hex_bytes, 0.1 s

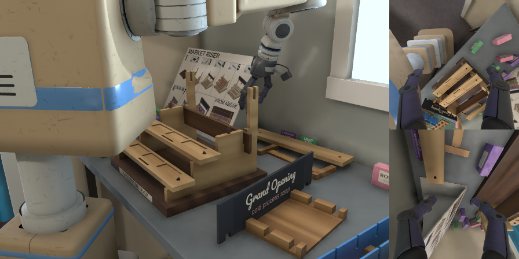R 163 290 1064, -24 94 23, -71 -1 -70, 70, tips 0 -44 146, 0 43 147. L -327 134 915, 0 100 0, 20 0 98, 126, tips 0 75 146, 0 -74 147. Base. Camera 436, -1 33 94, 100 4 0

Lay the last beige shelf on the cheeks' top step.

86075F87F80D7F282D75D800800800800800800800800800800800800000800800800800800800800800800
